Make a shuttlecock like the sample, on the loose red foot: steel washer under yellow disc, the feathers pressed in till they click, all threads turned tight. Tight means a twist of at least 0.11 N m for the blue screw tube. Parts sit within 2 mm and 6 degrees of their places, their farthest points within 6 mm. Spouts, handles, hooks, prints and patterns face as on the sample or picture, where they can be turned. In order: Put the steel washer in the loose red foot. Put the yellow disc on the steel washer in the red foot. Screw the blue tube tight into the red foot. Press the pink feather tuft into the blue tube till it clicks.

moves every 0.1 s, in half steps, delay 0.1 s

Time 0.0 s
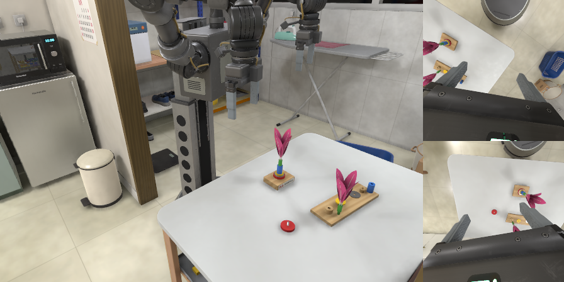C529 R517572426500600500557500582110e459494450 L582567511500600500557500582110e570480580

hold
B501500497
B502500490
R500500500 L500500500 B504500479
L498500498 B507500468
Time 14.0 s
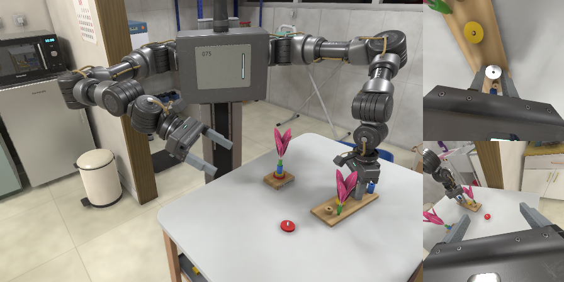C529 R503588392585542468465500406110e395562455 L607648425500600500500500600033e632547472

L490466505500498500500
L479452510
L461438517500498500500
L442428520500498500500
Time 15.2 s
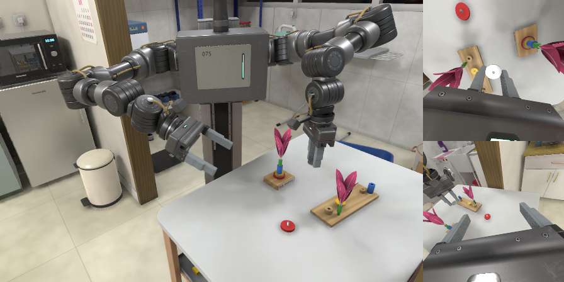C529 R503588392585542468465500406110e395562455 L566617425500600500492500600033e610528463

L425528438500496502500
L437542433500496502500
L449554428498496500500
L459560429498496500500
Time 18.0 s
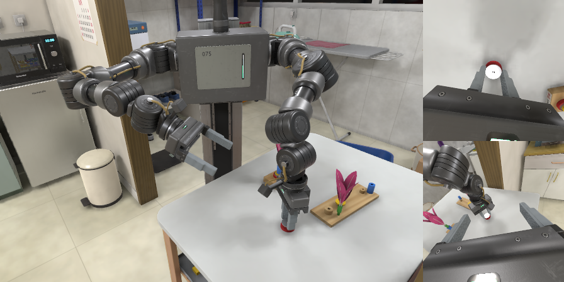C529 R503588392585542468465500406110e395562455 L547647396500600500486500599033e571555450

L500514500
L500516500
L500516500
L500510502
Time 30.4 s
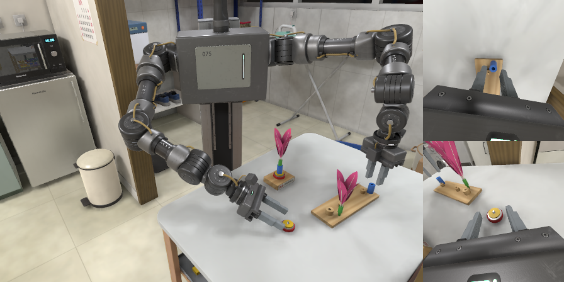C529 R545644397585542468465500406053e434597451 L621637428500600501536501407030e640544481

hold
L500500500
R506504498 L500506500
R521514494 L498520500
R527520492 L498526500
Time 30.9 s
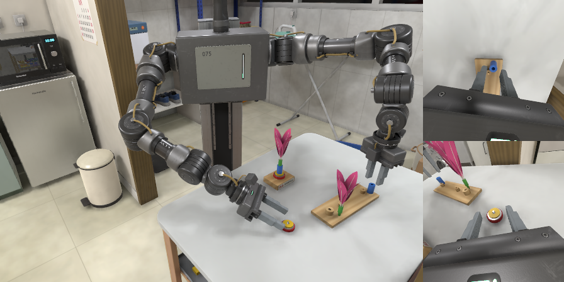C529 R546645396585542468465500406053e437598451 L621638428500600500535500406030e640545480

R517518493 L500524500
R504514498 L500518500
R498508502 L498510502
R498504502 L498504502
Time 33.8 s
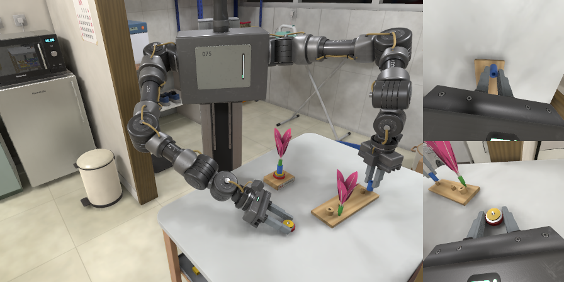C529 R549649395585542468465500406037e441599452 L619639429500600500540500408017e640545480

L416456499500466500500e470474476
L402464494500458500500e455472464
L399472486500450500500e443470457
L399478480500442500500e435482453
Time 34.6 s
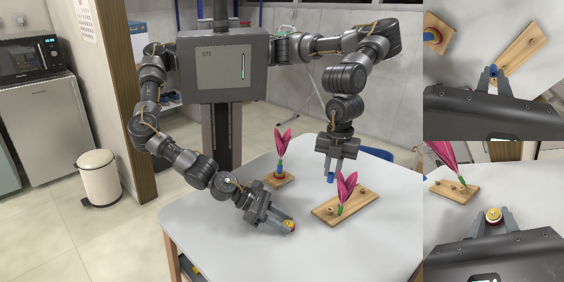C529 R549649395585542468465500406037e441599452 L579627421500600500593500463017e614537463

L410506449500430500500e407520455
L412512441500436500500
L419518437498444500500
L427528434498456500500
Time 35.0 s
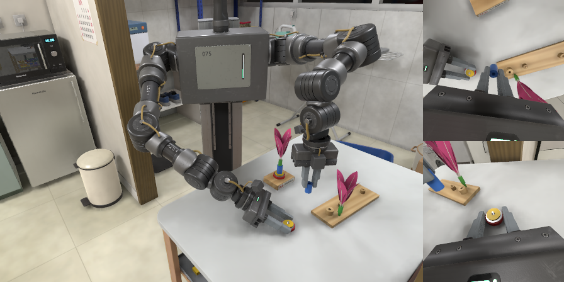C529 R549649395585542468465500406037e441599452 L560628409500600501599500511017e593542453

L437536435498464500500
L456542450498470500500
L476540468498476500500
L493524485498488500500
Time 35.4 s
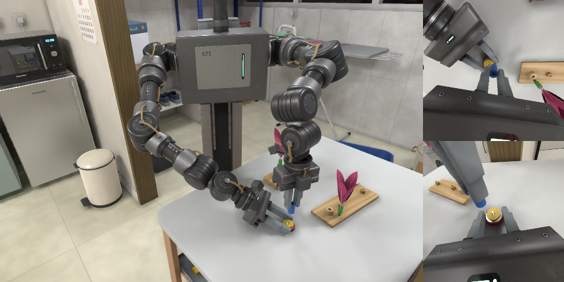C529 R549649395585542468465500406037e441599452 L548636397500600501593499536017e573552450

hold
hold
L500500500500500500500
L500500500
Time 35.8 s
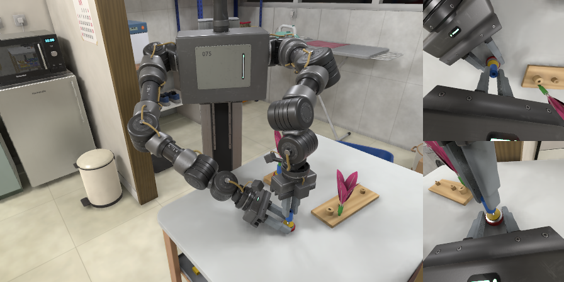C529 R549649395585542468465500406037e441599452 L547638396500600500592500540017e572553450

hold
L502504500
L500508498
L500510500
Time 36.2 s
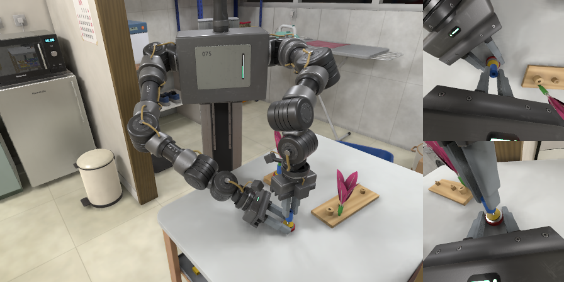C529 R549649395585542468465500406037e441599452 L547639396500600500592500540017e572554450

L500508500
L500508500
L500508500500500500504
hold
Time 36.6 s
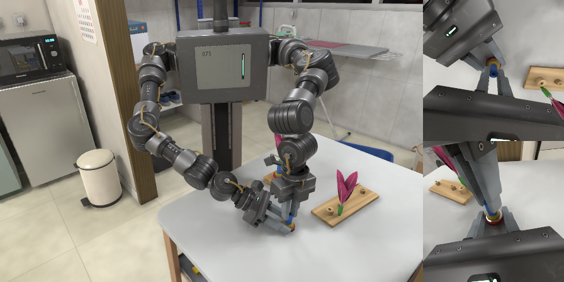C529 R549649395585542468465501406037e441599452 L547641396500600500592501540017e572555450

hold
hold
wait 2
L502506502500504500500
L500508500500516500500
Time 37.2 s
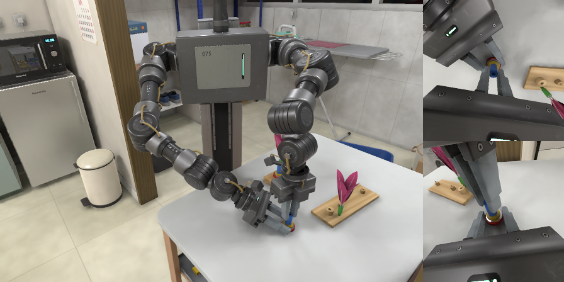C529 R549649395585542468464501407037e441599452 L547641396500600499592501539017e573555450

L500510500502552498500
L500510500502588498500e488484499
L500510500500606498500
L502510500500610500500
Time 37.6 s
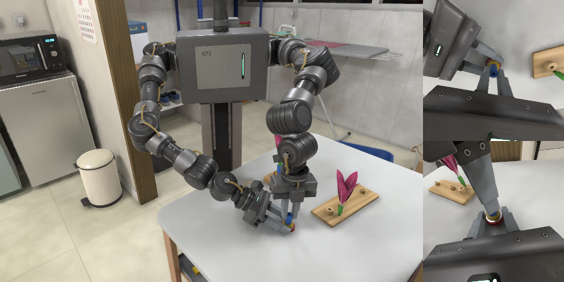C529 R549649395585542468464501407037e441599452 L547641396500600499599500485017e572551450

L502510500500608500500e496498502
L502510500500608498500e492510501
L502510498500608498500e494508500
L502510498500610498500e494506500
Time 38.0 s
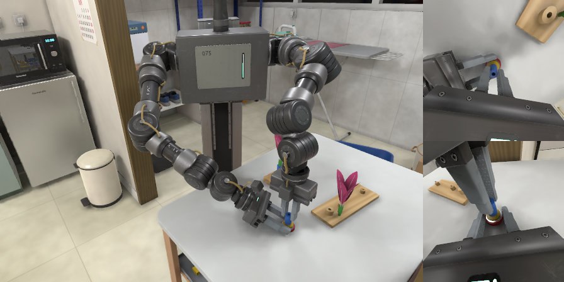C529 R549649395585542468464501407037e441599452 L547641396499600500558500418017e572550450

L502510498500610498500e494504500
L502510498500610498500e496508498
L502510498500608498500e496510498
L502510498500608498500e496508498
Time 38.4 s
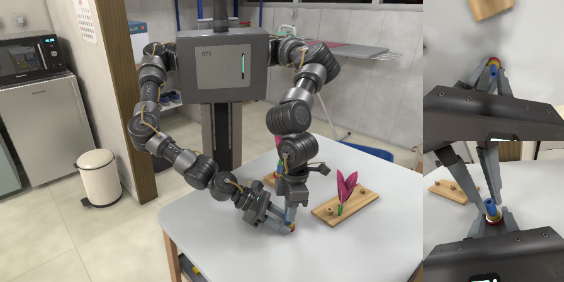C529 R549649395585542468464500407037e441599452 L547641396499600500482500402017e571550450

L502510498498610498500e498506500
L502510498498608498500e498506500
L502510498500608500500e496504500
L502510498500608500500e498502500
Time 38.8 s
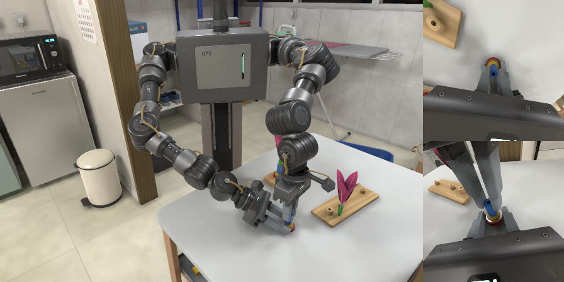C529 R549649395585542468464500407037e441599452 L547641396499600500417500445017e571550450

L502510498498608498500e502506498
L502510498498608498500e502508498
L502510498498608500500e498508502
L502510498498608500500e498508502
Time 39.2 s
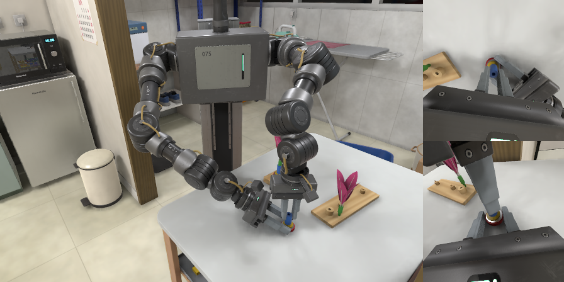C529 R549649395585543468464500407037e441600452 L547641396500600500402499522017e571550450

L502510498498608500500e500502500
L502510498498610500500e500502500
L502510498498610500500e500504500
L502510500498610498500e500506500
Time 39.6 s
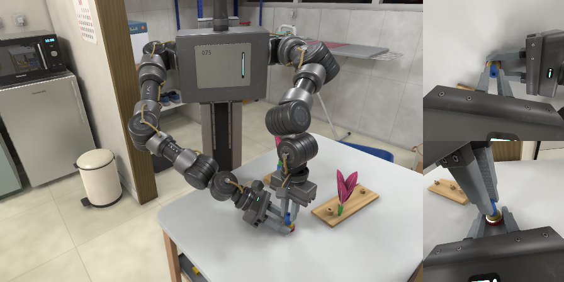C529 R549649395584543468464500407037e441599452 L547641396499600500448500585017e571550450

L502508498500608498500e500506498
L502508498500608500500e498504500
L502508498498608500500e502496500
L504506498498610500500e498484502
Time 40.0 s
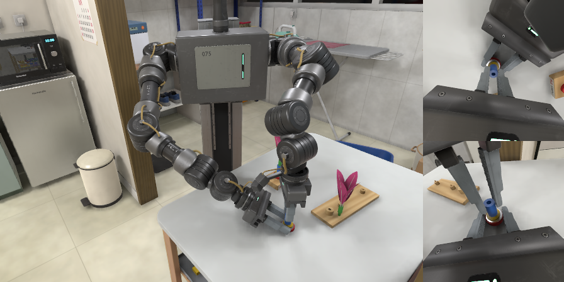C529 R549649395584543468464500407037e441599452 L547641396500600500525500597017e571549450

L504506498498608500500
L502504498498602500500
L502504500498564498500
hold
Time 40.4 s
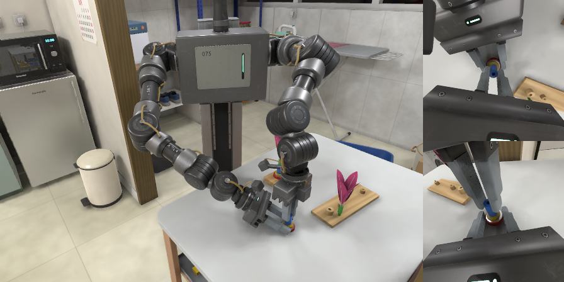C529 R549649395585543468465500406037e441599452 L547641396500600500580500560017e570545451

L502504498500504500500
hold
hold
L500500500500500500500
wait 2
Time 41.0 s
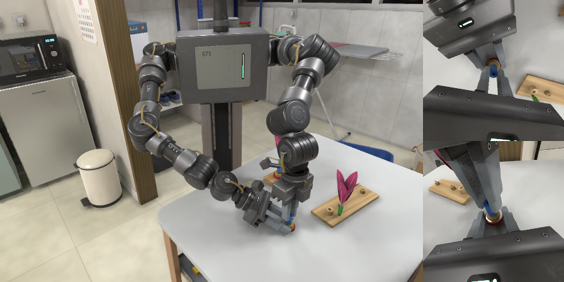C529 R549649395585542468465500406037e441599452 L547641396500600501581500559017e569545451

hold
L500500500
hold
L500500500
hold
L500500500500500500510
L500502500500496500507
L502504498498492500500
L502504496498464500500
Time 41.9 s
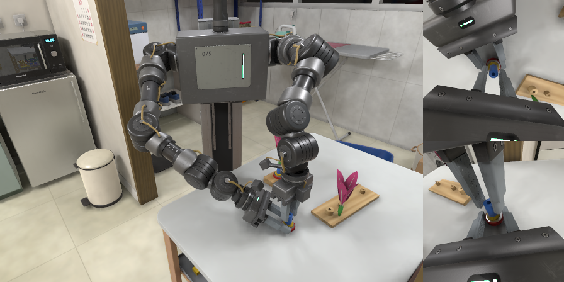C529 R549649395585542468465500406037e441599452 L547641396500600500579500561024e570545451

L500502498500422500500
L500502500500398500500
L500500500500390500500
L500500500500390500500
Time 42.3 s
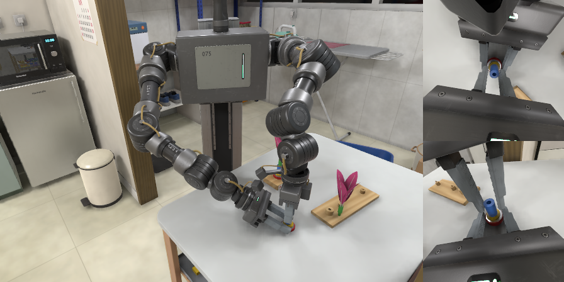C529 R549649395585542468465500406037e441599452 L547642395500600500522500597024e571549450

L500500502500390500500
L500500502500388500500
L500500500500390500500
L500500500500390500500
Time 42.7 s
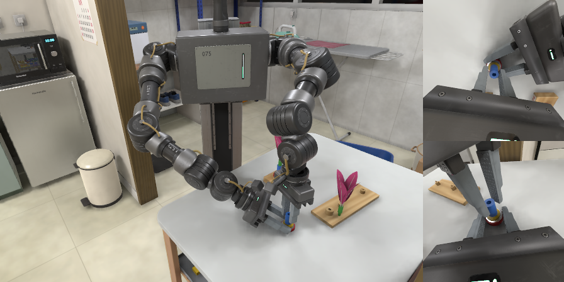C529 R549649395585542468465500406037e441599452 L547642396500600500443500582024e572554450

L500500500500390500500e498508502
L500500500502390500500e496498498
L500498500500390500500
L500498502500388500500e502502502
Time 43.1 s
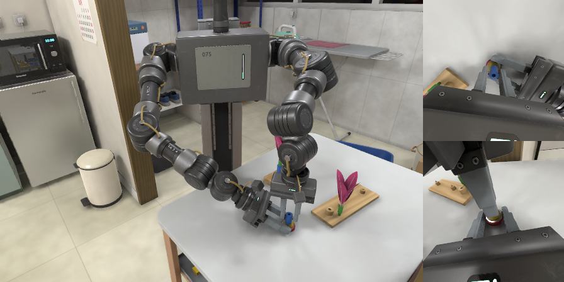C529 R549649395585542468465500406037e440600452 L547642396500600500401500514024e571556450

L500500500500390500500e498498500
L500502502500390500500e500494500
L500502502500390500500
L500496498500390500500e500496498
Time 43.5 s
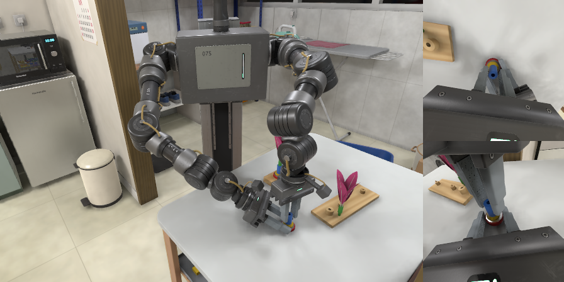C529 R549649395585542468465500406037e441599452 L547642396500600500423500436024e572556450

L500500500500390500500
L500498502500388500500e500498502
L500500502502388500500e498496498
Re500500500 L500498500500390500500e498496500
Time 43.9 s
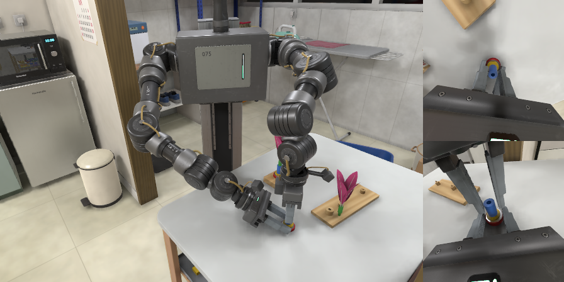C529 R549649395585542468465500406037e440600452 L547642396500600500494500400024e571555450

L500500500500390500500e500500498
L502498500500390500500e500498498
L502502502500388500500e500506500
L500500500500390500500e500500498
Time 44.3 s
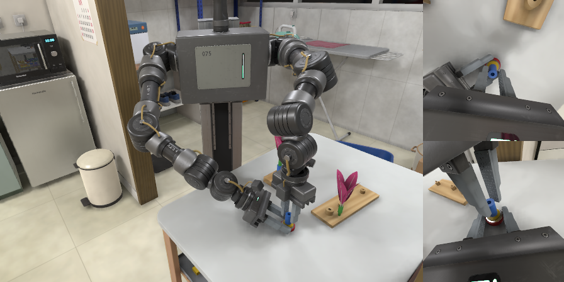C529 R549649395585542468465500406037e441599452 L547642396500600500570500428024e571556450

L498500500500390500500e498498498
L498498500500390500500e498500498
L500500502500388502500
L500500500500390502500
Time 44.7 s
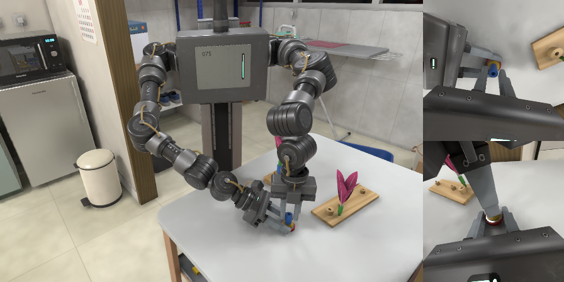C529 R549649395585542468465500406037e441599452 L547642396500600500600500502024e571557450

L502500500500390500500e498514498
L500500500500418500500
L500500502500462500500
hold
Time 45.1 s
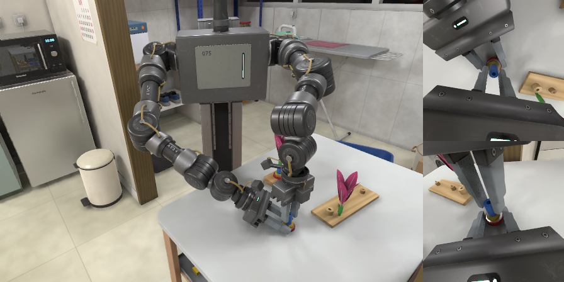C529 R549649395585542468465500406037e441599452 L547642396500600500582500557024e571559450

L500498500500500500500
L500498498500500500493
L498500500500504500500
L500500500500510500500
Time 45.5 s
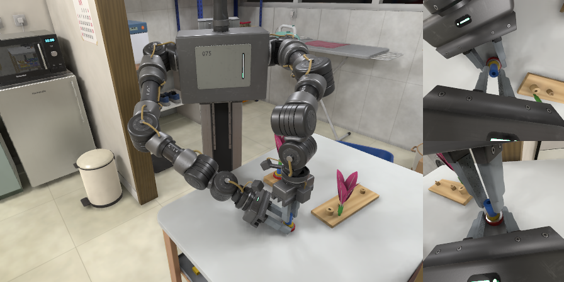C529 R549649395585542468465500406037e441599452 L547642396500600500583500556018e571559450

L500500500500538500493
L500500500500576500500
L500500502500600500500
L500500502500610500500
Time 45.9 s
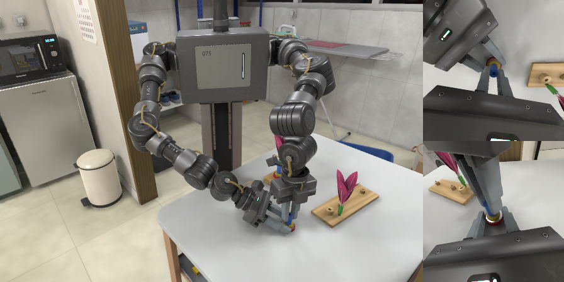C529 R549649395585542468465500406037e441599452 L547642396500600500599500511017e571557450

L500500502500608500500e504474498
L500500500500610500500
L502500500500608498500
L502500500498610498500
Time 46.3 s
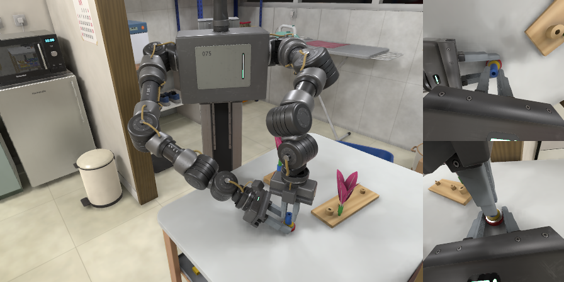C529 R549649395585542468465500406037e441599452 L547642396500600501576501435017e571552450

L502500500498610500500e502488502
L502500500498608500500
L502500498498608500500e502500500
L502500498498606498500e502506498
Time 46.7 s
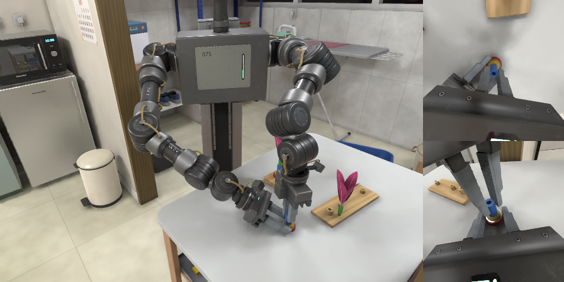C529 R549649395585542468465500406037e441599452 L547642396499600501505501400017e571550450

L502502498498608500500e500504500
L502502498498610500500e502498500
L502500498498610500500e502498500
L502500498498610500500e500504500
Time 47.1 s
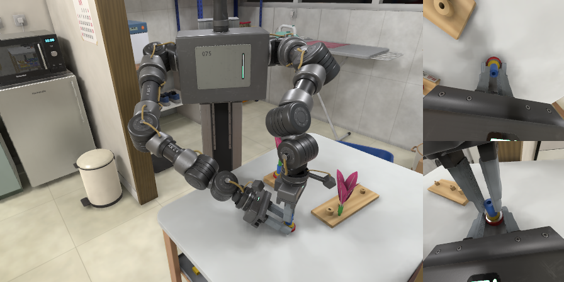C529 R549649395585542468464500407037e441599452 L547642396499600501430500428017e571550450

L502500496496606500500e504502500
L502500498496608500500e502502502
L502502498498608500500
L500500496498610500500e498496500
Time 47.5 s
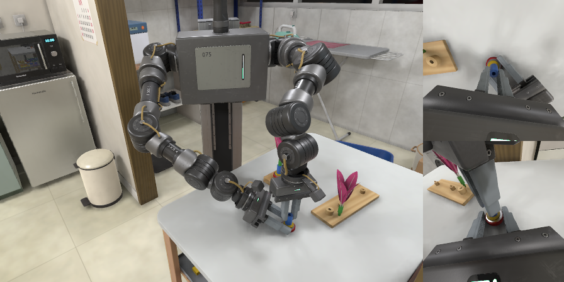C529 R549649395585542468464500407037e440600452 L547642396500600501400500500017e571550450

L500500496498610500500e500504498
L500500498498608500500e502506498
L500502498498610500500e500502500
L498500498498610500500e500502500
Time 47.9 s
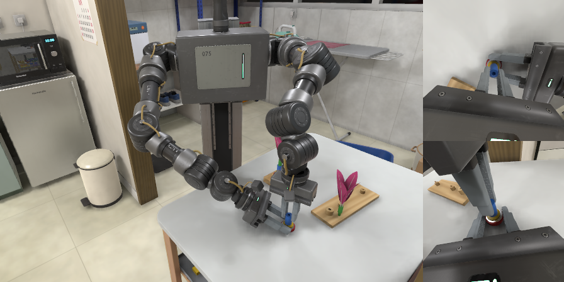C529 R549649395585542468464500407037e441599452 L547642396500600501432500574017e571550450

L498500498498608500500e500504500
L498500498500608500500e500500498
L498502498500608500500
L498500500500610500500
